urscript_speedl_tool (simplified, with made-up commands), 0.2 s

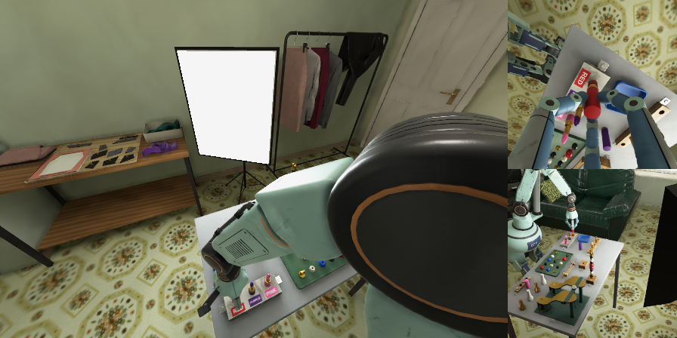R -62 607 194, 0 100 0, -41 0 91, 17, tips 0 -16 146, 14 8 146, -15 9 146. Base. Camera 708, 0 59 81, 100 0 0

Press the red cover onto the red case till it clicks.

speedl(in_tool([0.001, 0.001, 0.036, 0.00, 0.00, 0.00]), a=5)
rq_move(251)
set_thumb([0.000, 0.000, 0.000])
set_index([0.000, 0.000, 0.000])
set_middle([0.000, 0.000, 0.000])
set_base([0.000, 0.000, 0.00])
